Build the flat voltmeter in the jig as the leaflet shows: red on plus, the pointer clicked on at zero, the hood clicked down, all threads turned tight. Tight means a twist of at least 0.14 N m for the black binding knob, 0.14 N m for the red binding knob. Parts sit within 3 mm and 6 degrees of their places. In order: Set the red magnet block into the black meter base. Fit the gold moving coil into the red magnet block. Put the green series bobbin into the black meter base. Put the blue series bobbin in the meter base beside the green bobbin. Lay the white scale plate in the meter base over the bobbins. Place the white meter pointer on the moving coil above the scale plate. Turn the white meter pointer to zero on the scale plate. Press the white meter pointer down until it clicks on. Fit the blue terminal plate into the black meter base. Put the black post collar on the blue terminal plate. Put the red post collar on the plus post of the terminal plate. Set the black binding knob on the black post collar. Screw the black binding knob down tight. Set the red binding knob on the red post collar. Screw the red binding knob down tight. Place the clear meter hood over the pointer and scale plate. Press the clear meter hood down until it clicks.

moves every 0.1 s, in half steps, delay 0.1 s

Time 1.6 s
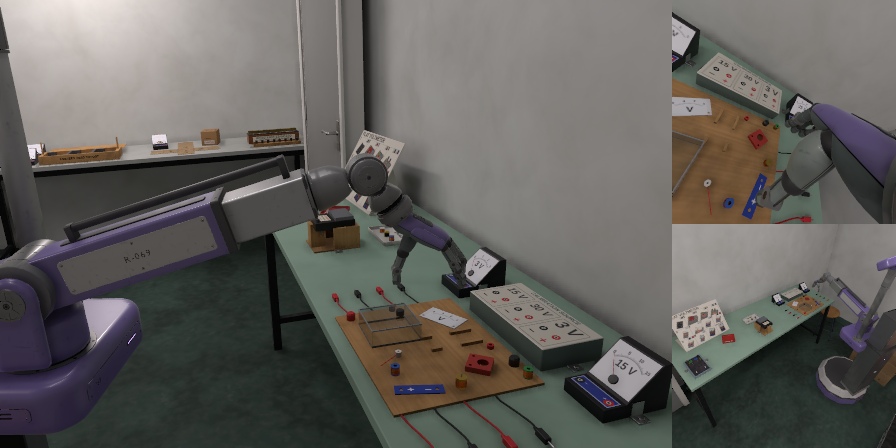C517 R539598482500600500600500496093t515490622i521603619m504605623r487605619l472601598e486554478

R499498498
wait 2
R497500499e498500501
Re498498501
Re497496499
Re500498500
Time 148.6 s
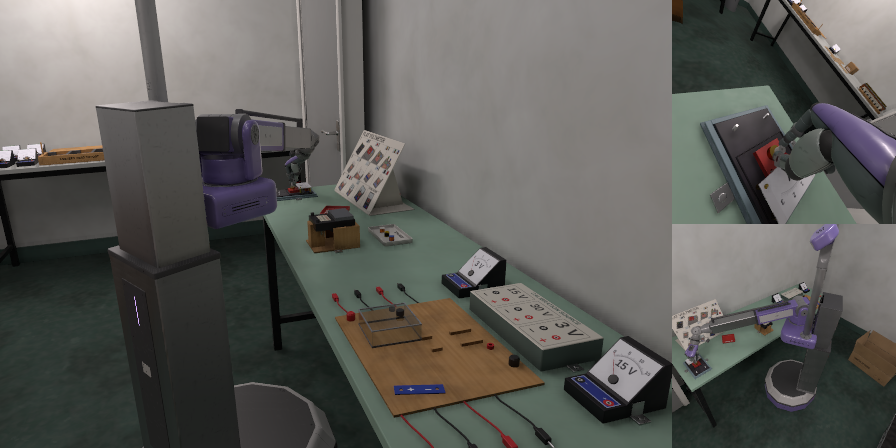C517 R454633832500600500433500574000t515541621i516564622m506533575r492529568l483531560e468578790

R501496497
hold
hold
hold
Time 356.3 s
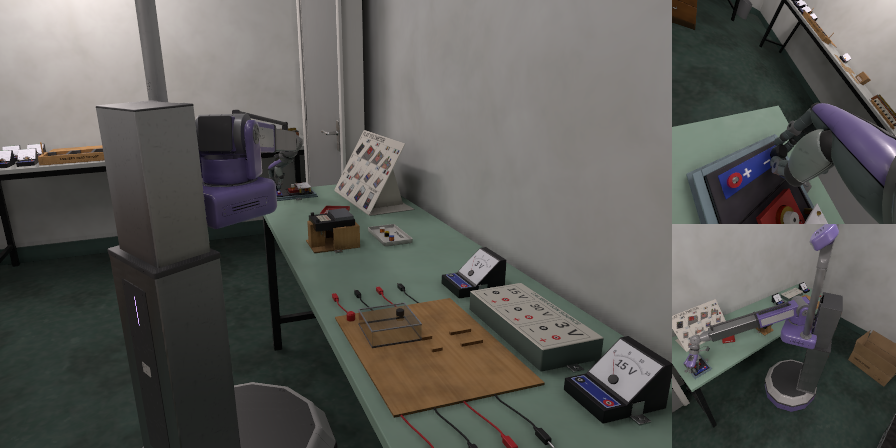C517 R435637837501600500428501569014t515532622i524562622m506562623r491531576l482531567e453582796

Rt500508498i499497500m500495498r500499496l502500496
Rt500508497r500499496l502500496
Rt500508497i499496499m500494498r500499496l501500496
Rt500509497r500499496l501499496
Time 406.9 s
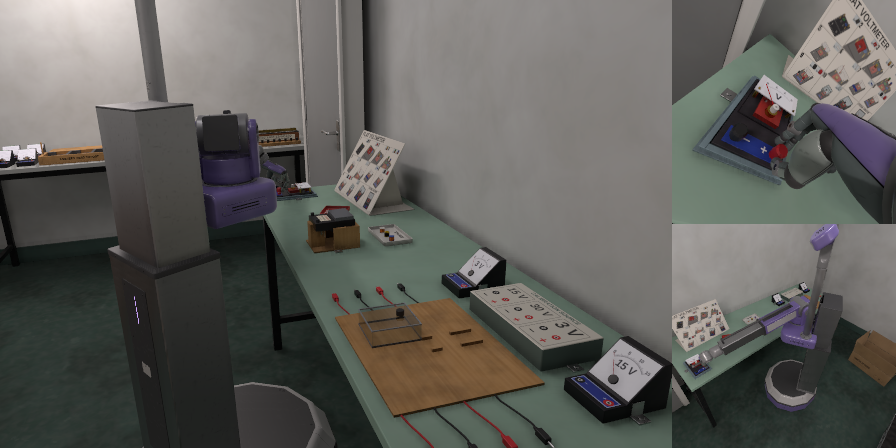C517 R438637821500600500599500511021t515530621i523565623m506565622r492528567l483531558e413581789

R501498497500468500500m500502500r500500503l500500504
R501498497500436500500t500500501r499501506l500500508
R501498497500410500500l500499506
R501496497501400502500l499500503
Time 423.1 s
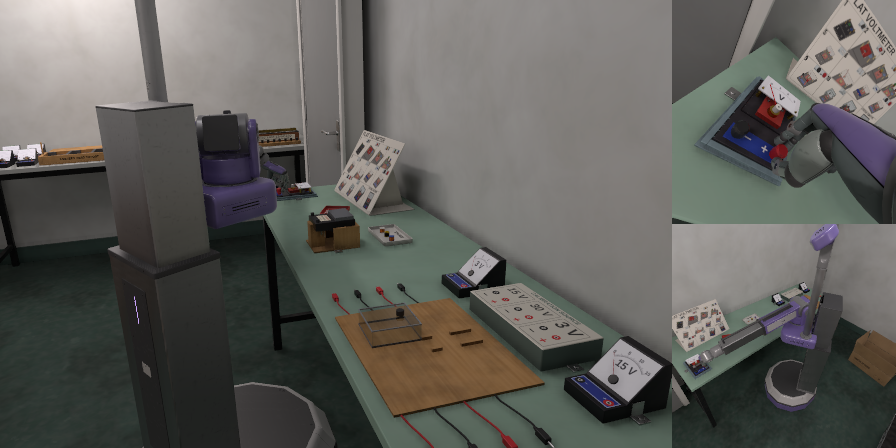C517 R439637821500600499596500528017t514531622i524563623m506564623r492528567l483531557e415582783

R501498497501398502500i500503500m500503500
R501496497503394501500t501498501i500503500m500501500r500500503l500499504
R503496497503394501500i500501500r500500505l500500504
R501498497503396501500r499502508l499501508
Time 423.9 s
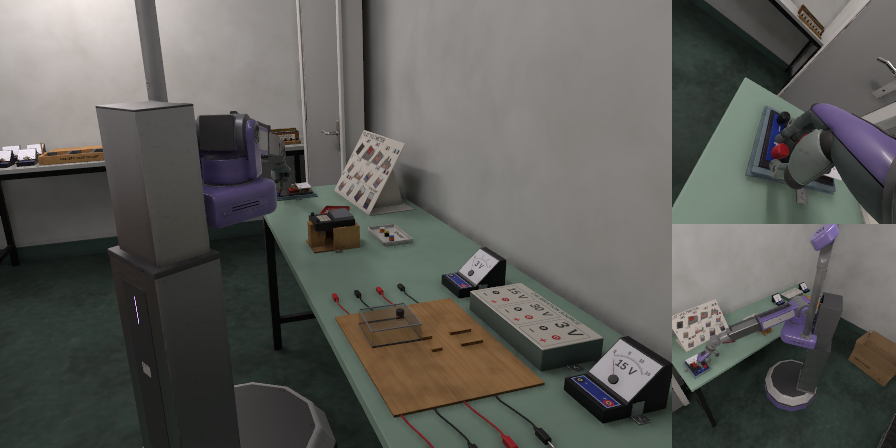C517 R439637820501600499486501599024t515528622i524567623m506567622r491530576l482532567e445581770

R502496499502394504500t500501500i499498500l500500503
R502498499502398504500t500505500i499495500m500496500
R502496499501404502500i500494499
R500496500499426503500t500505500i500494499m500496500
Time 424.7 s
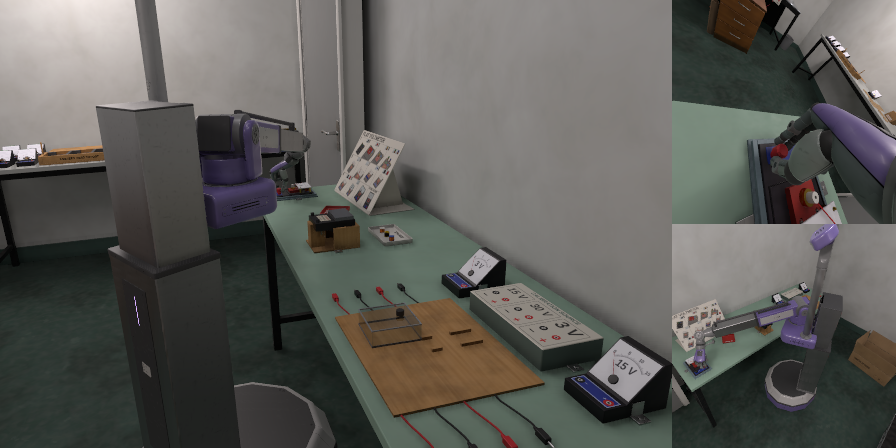C517 R439637820500600501408500540016t515533622i524564623m507565623r491531578l482532570e461582788

Rt501512496i499493499m499494498l502499496
Rt500507498i499495499m500496499r500499496l502499496
Rm500497499r500499496l502500496
R501498497500504500500r500499496l501499496
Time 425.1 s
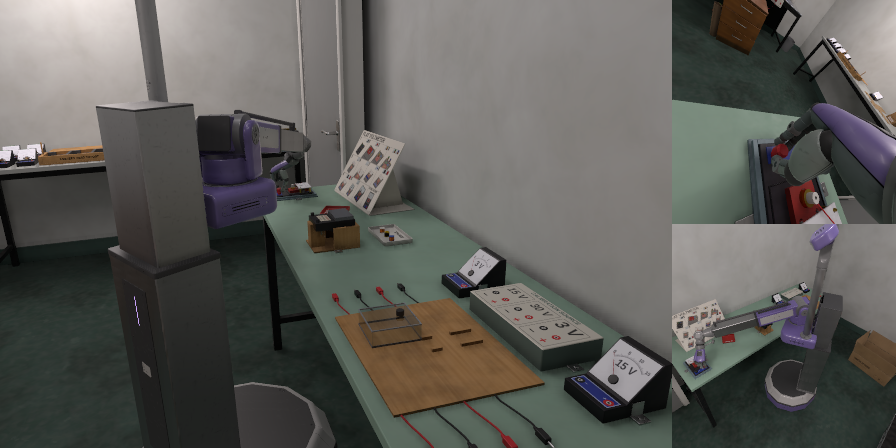C517 R439637820500600500408500540014t515534621i523562623m506563622r491530575l483531565e461582788

R501498497500510500500i500497499r500499496l501499496
R501498497500528500500r500499496l500500496
R499498498499558498500r500499496
R499498498501584497500r500499496
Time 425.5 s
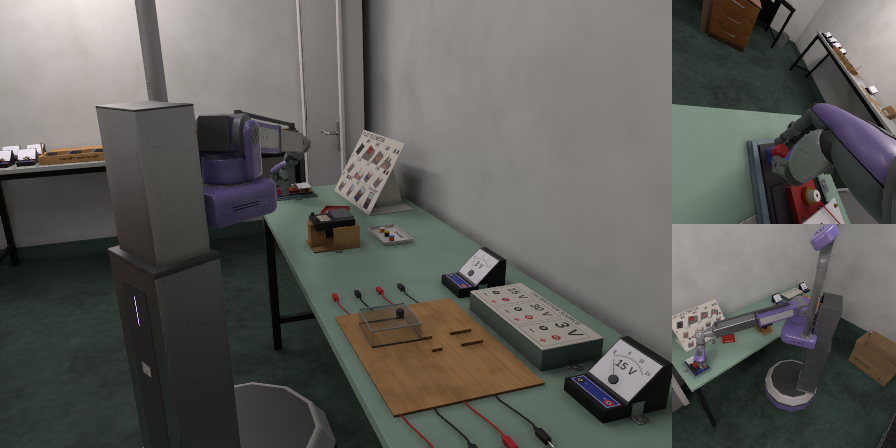C517 R439637820500600500415500553014t514534621i524562623m506564622r492529570l484530560e458582783

R500498496502596499500t501508497r500500496l500501498
R500498496502602499500t502510497i499496499m500495498r500500496
R499498498502604499500t502511497i499495499r500500496
R499498498502604499500m499494498
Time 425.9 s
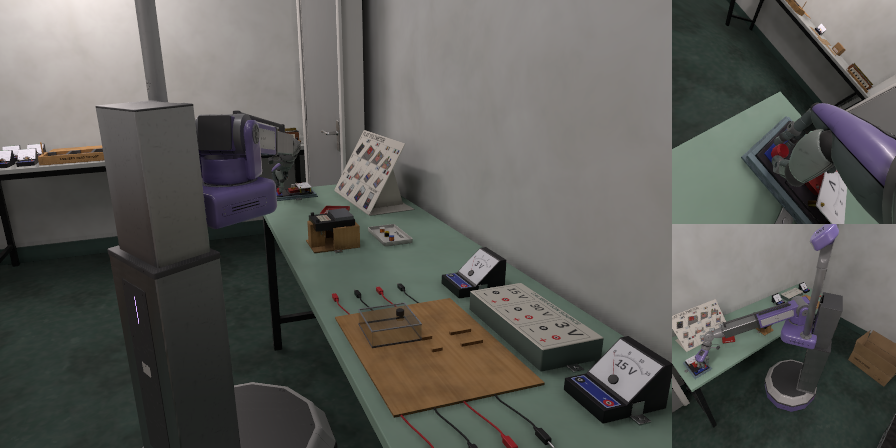C517 R439637820500600499468501595014t514534621i524562623m507564622r492529566l483531557e445581770

R499498498501602497500t502511496r500500497
R497498499501600497500t502512496i499493499m499493498
R497498499501602497500
R499498498499604498500
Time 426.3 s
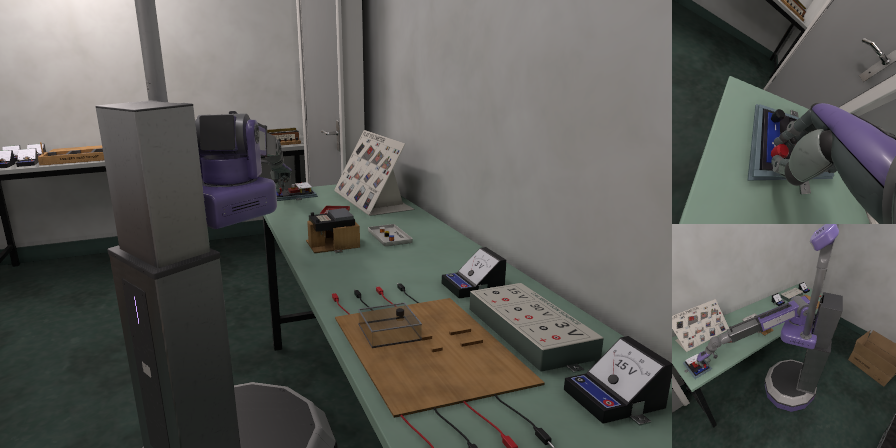C517 R439637820499600500538500592013t514534622i524561623m506563623r492528565l483531556e429581769

R500498500499606498500
R500498500499604498500
R499498498498600496500
R499498498497588497500t502508497i499496499m500495498r500500499
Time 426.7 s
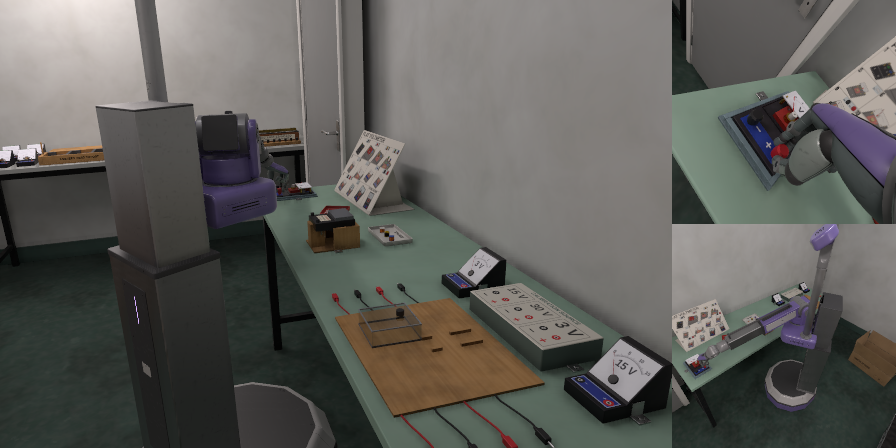C517 R439637821499600501590500543013t514534622i524561623m506563623r492528565l483531556e416582782

R499496498497562499500t500502500i500499500m500499500l501500500
R501496497498532501500t500499500i500501500m500501500r499500500l500500499
R500498496500502500500r499500500l500500501
R501498497499478498500t500499499i500501500m500501499r500500499l500500501
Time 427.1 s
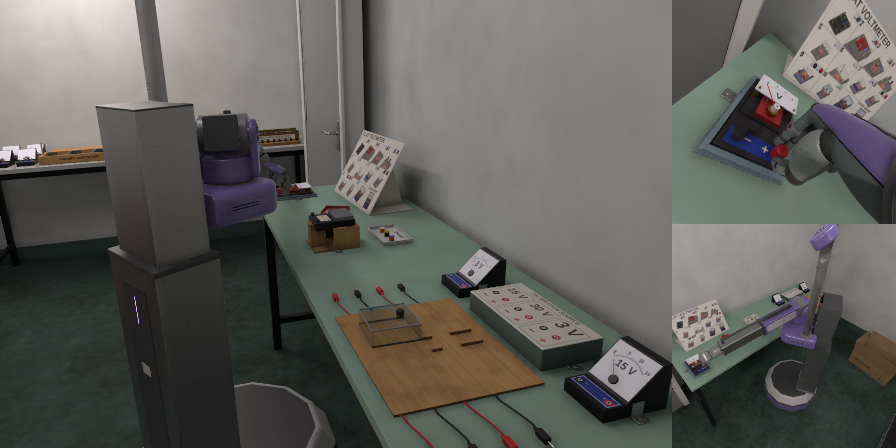C517 R439637821500600500600500507016t514533622i525562623m506564623r492528565l483531556e413582789

R500498496499446498500m500501500r501500500
R501498497498418501500t500496500i500504500m500504500
R500498496500402500500i499504500
R501496497501396502500m500502500
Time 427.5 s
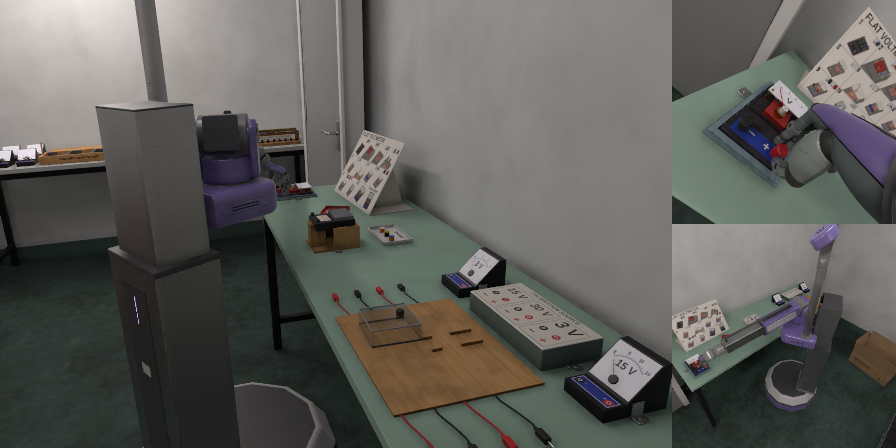C517 R439637821500600499588501548020t514531621i525565623m506567623r492528565l483531556e418582778

R500496496503394501500i500502500r499500503l500500502
R503496497503396501500t501499500i500501500m500499500l500499506
R503498497503396501500r499502509l500500510
R504498498503398501500m501499500l500500508
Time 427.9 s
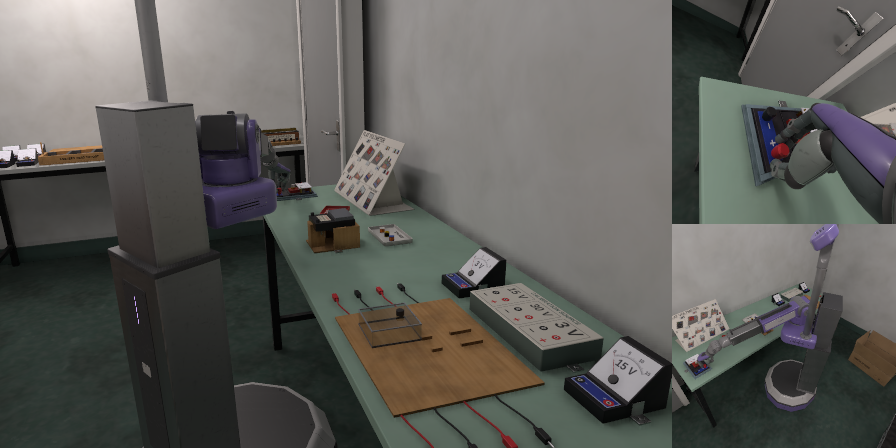C517 R438637820501600499533501594024t514529622i524567623m506568623r492528569l483531560e433581768

R504498500503398501500r500501505l500502508
R504496500501396502500r500501503
R503496501501394502500r500501502l499501504
R502496499502394504500t500501500i500495499m500498500r500501502
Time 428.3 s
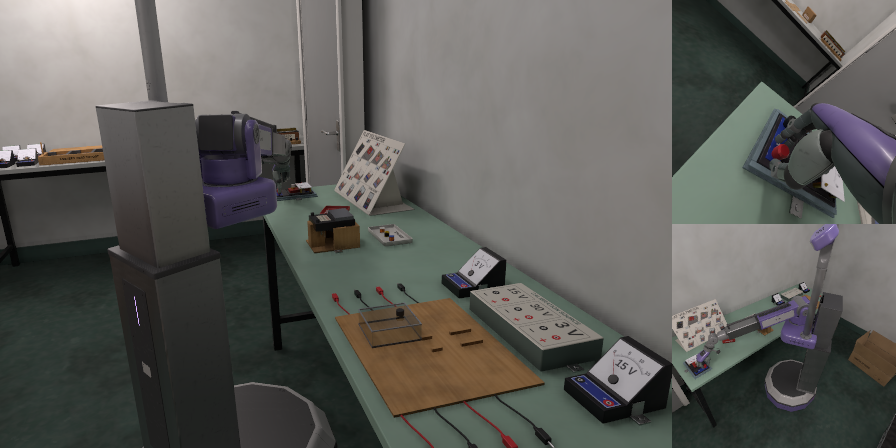C517 R439637820501600499462501593024t515528622i524567623m507567623r491531577l482532568e450581773

R502496499502398504500t500504500i500492499m500495500
R503496501501410502500i500494499
R501496502501436502500t500504500m500495500
R502496499501466502500t500499500i500498499m500495500
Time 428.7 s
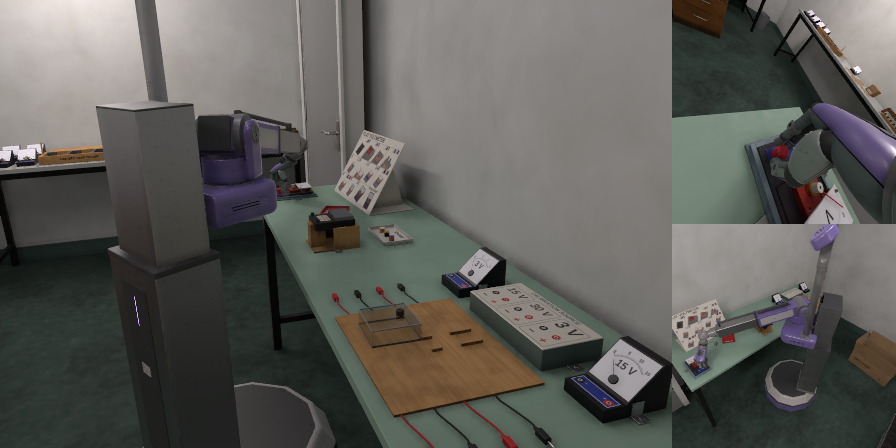C517 R439637820501600501413500550016t515531622i524561622m507563623r491531578l481532570e460582786

R501496497498494501500i500503501m500495500
R501498497498518501500t500505498i499501500m500499499r500500499l501500500
R501498497500550500500t500510497i499498500m499496498r500499496l501500498
R501498497500578500500t501513496i499495499m499494497l502499496
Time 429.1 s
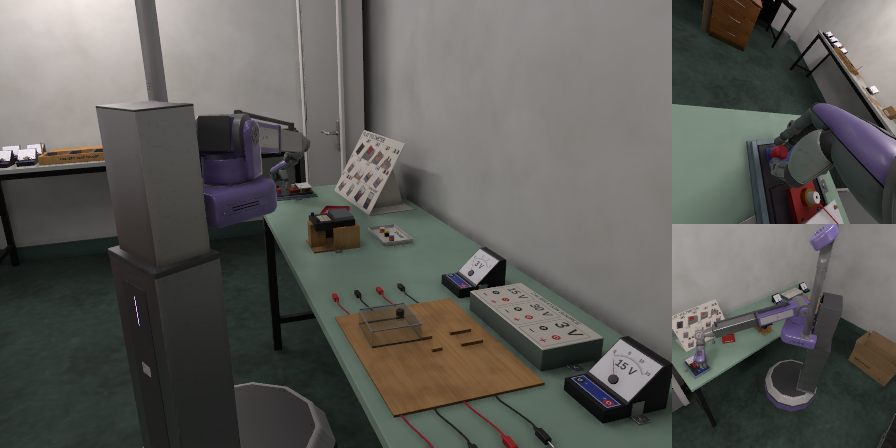C517 R439637821500600500414500550016t515531622i524562623m507562623r491531578l482532570e459582784

R498496496502596499500t501512496i499495498m499492496r500499496
R498496496502602499500r500499496l502500496
R498496496502606499500t501512497i499495499m500491497r500499496l502500496
R498496496502606499500m500491497r500499496l501499496
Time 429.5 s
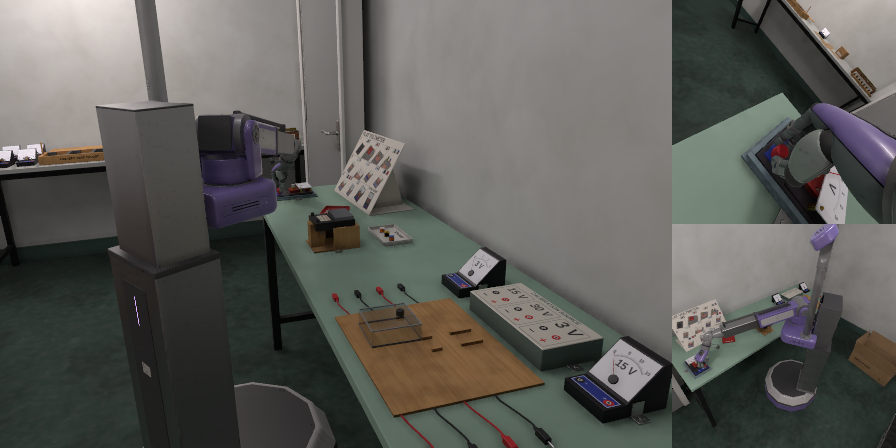C517 R439637820500600499464501593013t515533621i523561622m506562623r492530574l483531565e446581770

R498496496501602497500t501511497r500499496l500499496
R497498499501600497500
R497498499501602497500i499493498r500499496l500500497
R497498499501604497500r500499496
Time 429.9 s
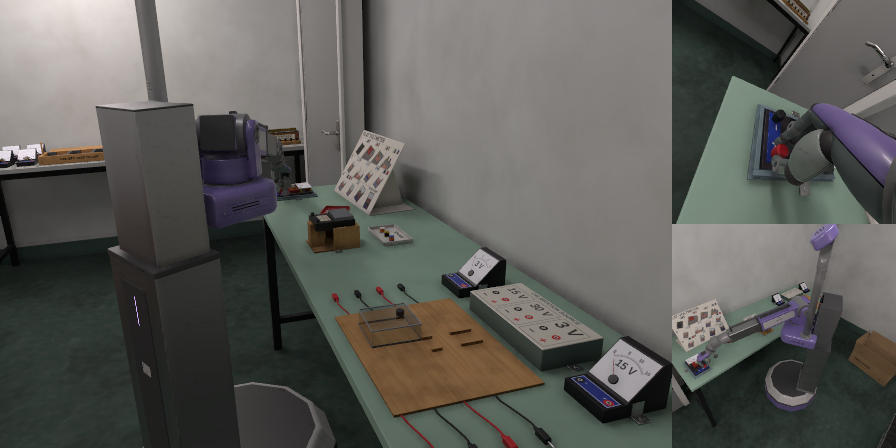C517 R439637820500600499535501594013t515534622i523562623m507562623r492529570l483530560e430581769

R499498498501606497500
R499498498499604498500i499494499m499490496r500500496l501501498
R499496498499600498500
R499496498499592498500t501508497i499496499m499493497r500500498
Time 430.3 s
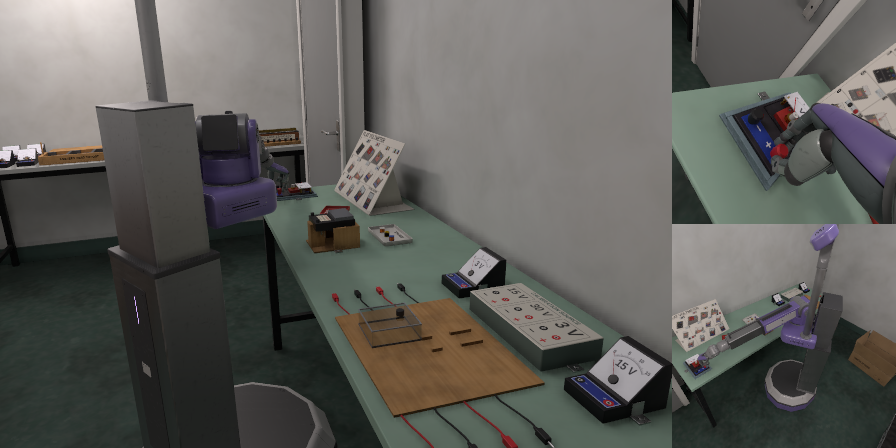C517 R439637821499600500589501546013t515534622i523562623m506562623r492528566l483531557e416582781

R499496498499566498500t500503499i500498499m500498499r500500501l500500501
R499496498497536499500t499500500i500501500m501501500r500500502
R499498498497508499500t500499500i500501500
R499498498500484500500i500501500m500501500l500499501
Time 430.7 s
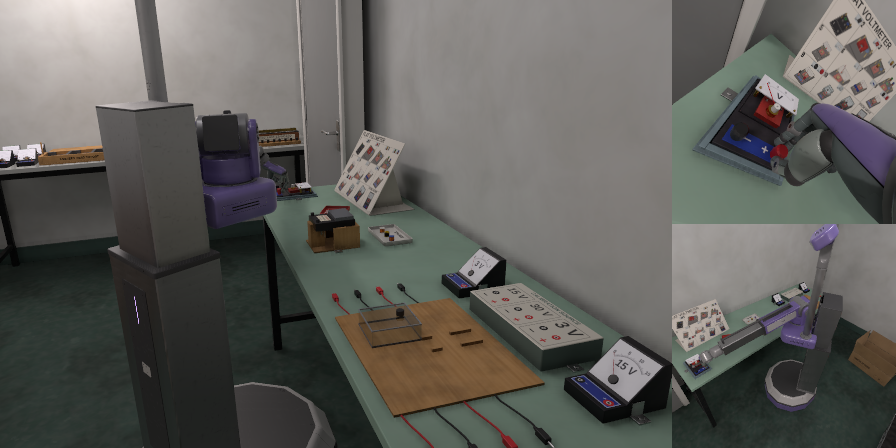C517 R439637821500600500600500508016t515532622i524562623m507564624r492528567l483531557e413582790

R500498496500452500500t500499500i500501500m500501500
R500498496500422500500t500497500i500503500m500503500
R501498497500404500500i500504500m500503500
R501496497501398502500i500503499
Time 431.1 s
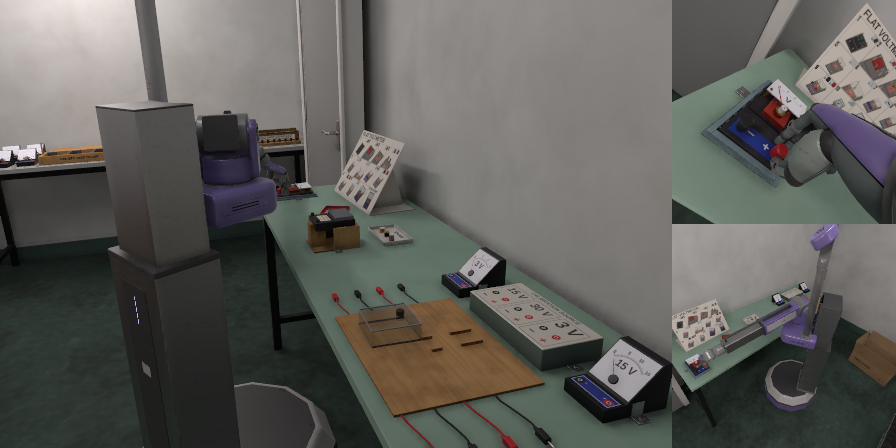C517 R438638820500600499589500545020t515530622i524565623m507566624r492528567l483530558e418582778

R501496497503396501500t500498500i500501500m500502500r500500502l500500502
R503496497503394501500m500501499r500500503l500501507
R503498497503398501500
R504498498503398501500r499503506
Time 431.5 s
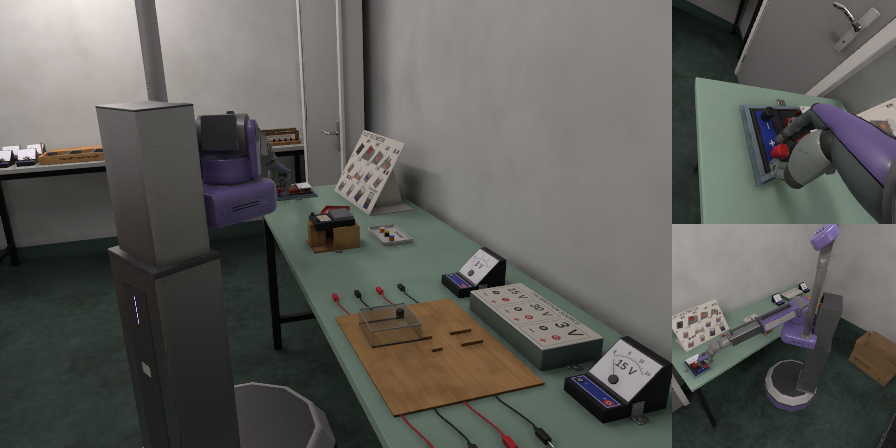C517 R438637820501600499536501593024t515528622i524567623m507568623r492528570l483530562e432581768

R504498498503398501500r499502505
R504496500501396502500m500499500r499502505l500500502
R503496501501396502500l500500502
R501496502502396504500t500501500i500499500r500501502l499502506
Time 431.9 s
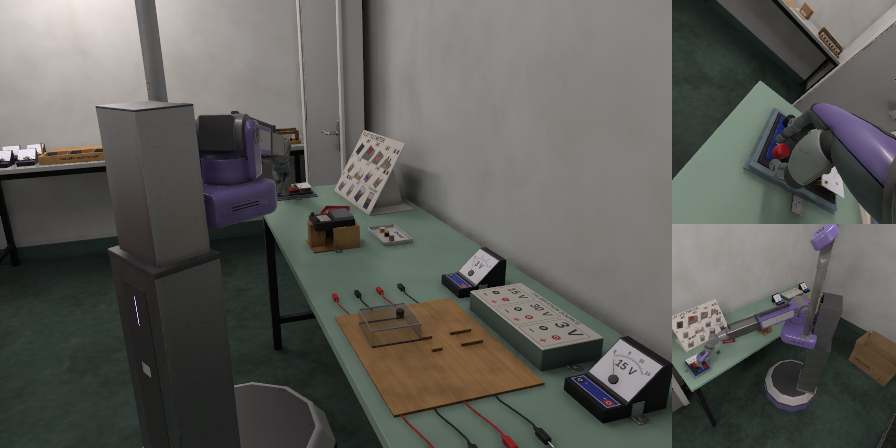C517 R439637820502600499466501594024t515528622i524567623m507568623r491530576l483531565e449581773

R502496499502398504500t500505500i500496500m500496500
R502496499501404502500i500495500m500495500
R502496499501430502500t500505500i500495499
R503496501499460503500t500499500i500495499m500495500
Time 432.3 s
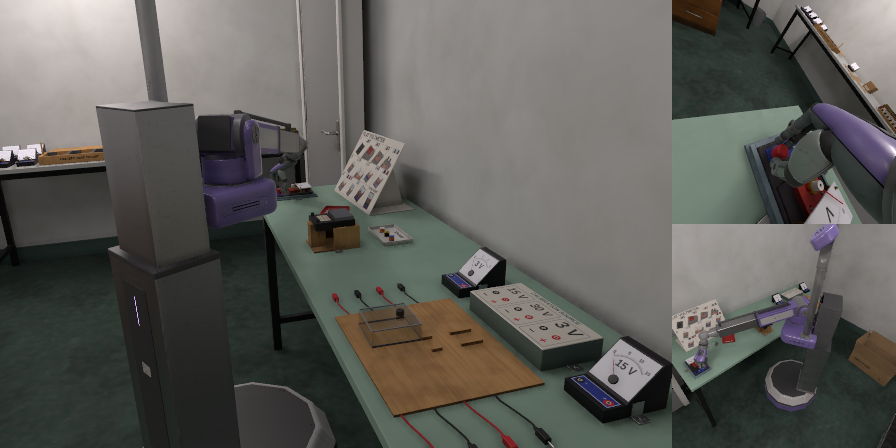C517 R439637820501600501414501551017t515531622i524563623m507563623r491531578l482532570e459582786

R502498499499482503500i500499500m499500500
Rt500505498m499498499l501500500
Rt501512496i499497499m500497498r500499496l501499497
Rt501515495i499494498m500494497l502499496
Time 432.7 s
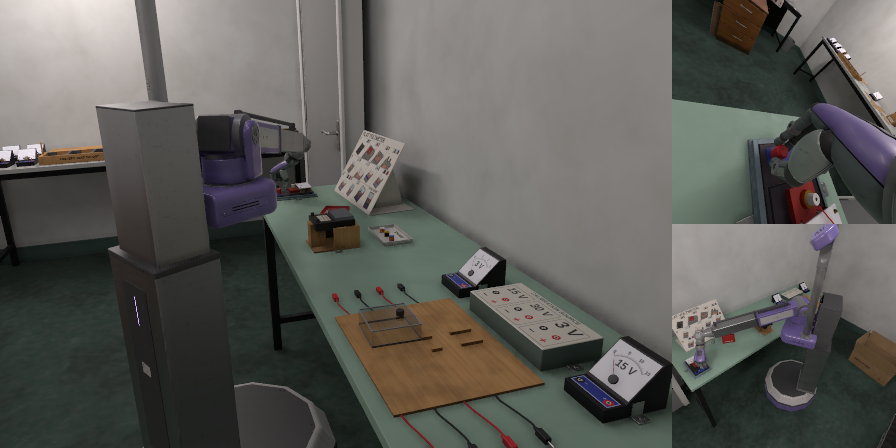C517 R439637820500600501408500540015t516532622i524562623m506562623r491531578l482532570e461582788

Rt501513496r500499496
R499496498500508500500i499493499m499494498r500499496l502500496
R499496498500520500500r500499496l501499496
R499496498500546500500t501508498i499496499m500496499r500499496l501499496
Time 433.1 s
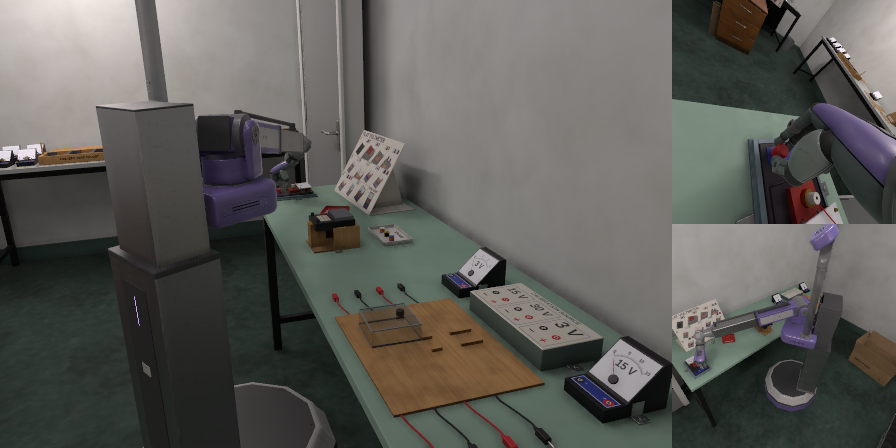C517 R439637820500600500410500543013t515533621i524562623m506562622r492530573l483531565e460582787

R499496498499574498500r500499496l501499496
R500498496501594497500t501509497r500499496l501500496
R500498496502600499500t501510497i499495499m500495498r500499496
R498498496502604499500t502512496m500494498r500499496l500500498
